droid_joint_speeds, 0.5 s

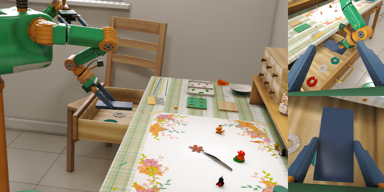R joints 89 23 -137 133 38 -101 -19, 335 -203 106, 55 -44 -71, -61 -79 2, 67. L joints 43 48 -8 105 -55 88 -40, 331 86 374, -2 -95 -31, -100 1 2, 80. Torso joints 670. Camera -450 -1423 643, 58 74 -33, 80 -60 6

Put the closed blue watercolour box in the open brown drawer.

[-0.30, 0.33, -0.03, -0.37, -0.31, 0.21, -0.10, 0.30, 0.00, 0.00, 0.00, 0.00, 0.00, 0.00, 0.00, 0.00, 0.001]
